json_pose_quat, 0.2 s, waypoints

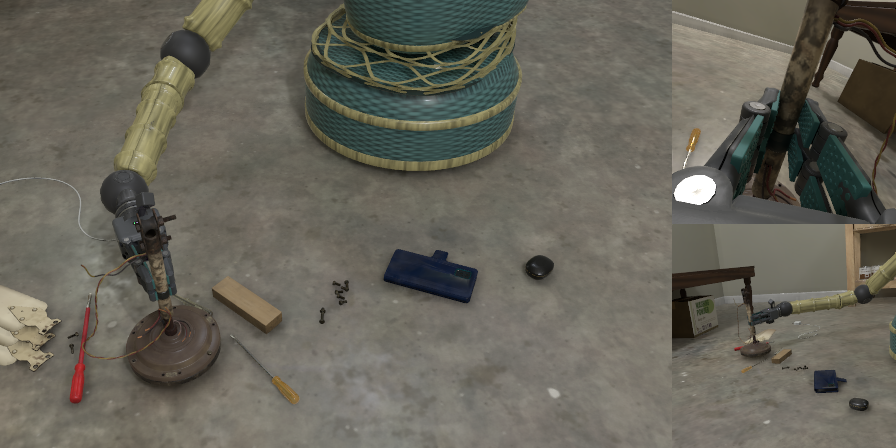R 952 95 198, 46 89 -8, 89 -46 1, 19. Camera 1393 782 1002, -60 -44 -66, -59 80 0
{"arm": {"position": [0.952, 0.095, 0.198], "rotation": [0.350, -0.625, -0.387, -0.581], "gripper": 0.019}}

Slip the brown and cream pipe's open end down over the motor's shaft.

{"arm": {"position": [0.952, 0.095, 0.191], "rotation": [0.350, -0.625, -0.386, -0.582], "gripper": 0.000}}
